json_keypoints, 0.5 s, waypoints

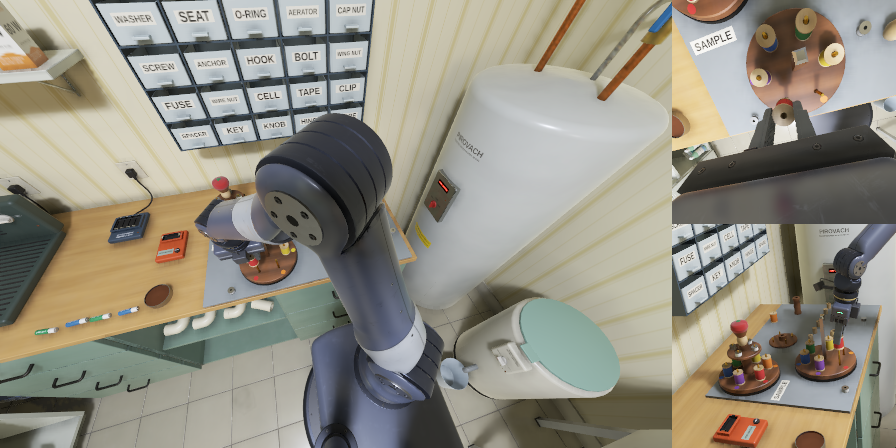R 395 317 131, 20 1 -98, 6 -100 0, 28. Base. Camera 22 146 700, 61 -13 -78, -20 -98 1
{"arm": {"points": [370.5, 315.4, 248.6, 393.5, 340.6, 131.1, 396.3, 293.0, 131.1]}, "base": [0.0, 0.0, 0.000]}

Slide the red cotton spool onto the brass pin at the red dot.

{"arm": {"points": [372.9, 313.5, 241.0, 395.5, 325.4, 123.3, 396.7, 305.0, 123.3]}}
